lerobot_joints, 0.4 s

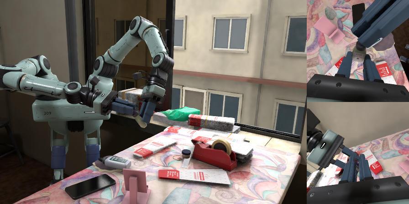R joints 10 82 63 82 33 -5 78, 524 260 228, 40 90 -18, 84 -44 -31, 13. L joints 25 32 8 82 9 45 74, 520 308 186, 35 -36 -86, -92 -29 -26, 30. Torso joints 338. Camera 1455 184 485, -96 16 -24, 16 99 2
{"right_j1.pos": 9.7, "right_j2.pos": 81.5, "right_j3.pos": 63.0, "right_j4.pos": 82.3, "right_j5.pos": 33.4, "right_j6.pos": -5.1, "right_j7.pos": 77.7, "right_grip.pos": 13, "left_j1.pos": 25.0, "left_j2.pos": 31.7, "left_j3.pos": 7.6, "left_j4.pos": 81.9, "left_j5.pos": 9.4, "left_j6.pos": 44.6, "left_j7.pos": 73.8, "left_grip.pos": 32, "t1.pos": 337.8}

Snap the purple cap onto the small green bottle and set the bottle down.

{"right_j1.pos": 9.4, "right_j2.pos": 81.6, "right_j3.pos": 62.8, "right_j4.pos": 82.0, "right_j5.pos": 33.4, "right_j6.pos": -5.0, "right_j7.pos": 77.7, "right_grip.pos": 0, "left_j1.pos": 25.9, "left_j2.pos": 32.5, "left_j3.pos": 8.0, "left_j4.pos": 81.4, "left_j5.pos": 10.1, "left_j6.pos": 44.6, "left_j7.pos": 72.6, "left_grip.pos": 26, "t1.pos": 337.8}
